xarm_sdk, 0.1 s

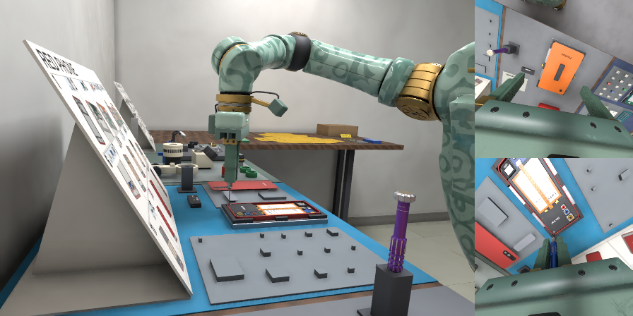R 560 -306 76, 0 0 -100, 54 84 0, 13. L 535 225 234, 0 0 -100, 0 100 0, 110. Base. Camera 807 268 221, -40 -90 -18, -91 40 5
right.set_servo_cartesian([559.5, -306.3, 75.9, 179.8, 0.2, 147.0])
right.set_gripper_position(103)
left.set_servo_cartesian([535.0, 224.5, 234.1, -180.0, -0.1, -180.0])
left.set_gripper_position(850)
base.move(0.0, 0.0, 0.0)

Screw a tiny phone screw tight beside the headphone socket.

right.set_servo_cartesian([559.9, -306.7, 72.7, 180.1, -0.3, 117.3])
right.set_gripper_position(3)
left.set_servo_cartesian([535.2, 224.3, 234.0, -180.0, -0.1, -179.9])
